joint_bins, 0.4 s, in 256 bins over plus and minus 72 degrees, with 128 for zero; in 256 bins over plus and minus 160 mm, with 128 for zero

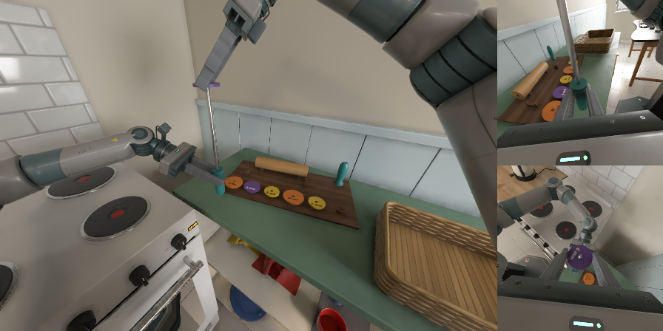R joints 123 12 -77 69 131 -83 157, 563 118 378, -2 61 -79, 100 4 0, 61. L joints 93 55 -88 104 -32 55 -66, 563 105 107, -11 -90 -42, -99 13 0, 25. Torso joints 522. Base. Head 2 31. Camera 146 5 411, 85 3 -52, 4 -100 0

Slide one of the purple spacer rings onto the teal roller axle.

119 135 123 148 122 142 132 94 128 128 128 128 128 128 128 0 129 128 128 128 128 128
